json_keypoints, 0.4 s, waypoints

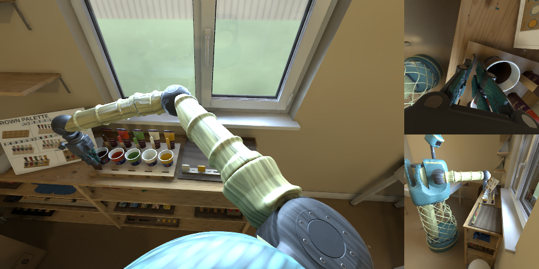R 852 101 111, -1 -2 -100, 77 -64 0, 13. Base. Head -37 42. Camera 118 -49 740, 60 -44 -67, -60 -80 0
{"arm": {"points": [853.5, 103.6, 231.4, 839.1, 111.7, 111.4, 864.5, 90.7, 111.5]}, "base": [0.0, 0.0, 0.000], "head": [-0.639, 0.732]}

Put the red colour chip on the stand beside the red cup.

{"arm": {"points": [804.5, 40.1, 282.5, 789.8, 48.3, 162.5, 815.2, 27.3, 162.5]}, "base": [0.0, 0.1, 0.000]}
